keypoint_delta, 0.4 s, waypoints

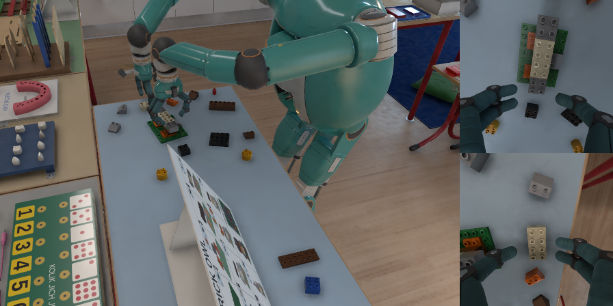R -274 765 1177, 0 100 0, -42 1 91, 56, tips 0 -37 135, 12 36 136, -12 36 136. L -166 724 1004, 1 100 1, 81 -1 58, 55, tips 0 37 135, 12 -36 136, -12 -35 135. Base. Camera 804, 2 65 76, 100 -3 0

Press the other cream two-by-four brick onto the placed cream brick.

R500500500499501504503501496t500500500i500500500m500500500 L519478483466499533536500470t500500500i500499500m500499500 B500500500
